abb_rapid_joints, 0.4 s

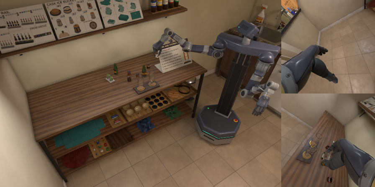R joints 67 97 -36 42 53 -90 -6, 494 -657 329, 4 -2 -100, 88 -47 4, 16, tips 15 26 124, 15 68 125, 7 45 63, -10 42 56, -22 42 51. L joints -5 20 45 127 14 -115 -34, 380 311 63, 0 -4 -100, -100 4 -1, 96, tips 15 12 123, 21 -106 124, 4 -106 125, -13 -107 122, -28 -104 102. Torso joints 554. Base. Camera 1891 274 1328, -57 -47 -67, -62 79 -3
T_ROB_R: MoveAbsJ [66.8,96.7,-35.6,42.5,53.3,-89.9,-6.2], vmax, fine, tool0;
T_ROB_R: g_MoveTo 15.7;
T_ROB_R: Set_thumb [15.3,25.9,123.9];
T_ROB_R: Set_index [15.4,68.1,125.1];
T_ROB_R: Set_middle [6.6,45.0,62.9];
T_ROB_R: Set_ring [-10.4,42.3,56.0];
T_ROB_R: Set_little [-22.0,41.7,51.1];
T_ROB_L: MoveAbsJ [-4.9,20.2,44.9,127.4,13.6,-114.5,-34.3], vmax, fine, tool0;
T_ROB_L: g_MoveTo 96.0;
T_ROB_L: Set_thumb [15.1,12.0,123.1];
T_ROB_L: Set_index [21.1,-105.7,124.2];
T_ROB_L: Set_middle [4.0,-106.2,125.3];
T_ROB_L: Set_ring [-12.5,-106.9,121.5];
T_ROB_L: Set_little [-28.1,-104.4,102.2];
Set_torso [553.7];
Set_base [0.0,0.0,0.0];

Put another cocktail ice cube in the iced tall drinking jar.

T_ROB_R: MoveAbsJ [65.2,97.3,-36.0,40.8,52.8,-89.0,-6.0], vmax, fine, tool0;
T_ROB_R: g_MoveTo 0.3;
T_ROB_R: Set_thumb [16.1,36.2,121.0];
T_ROB_R: Set_index [17.2,58.3,122.6];
T_ROB_R: Set_middle [6.6,45.0,62.8];
T_ROB_R: Set_ring [-10.6,42.5,55.6];
T_ROB_R: Set_little [-21.3,40.9,51.2];
Set_base [0.1,0.0,0.0];
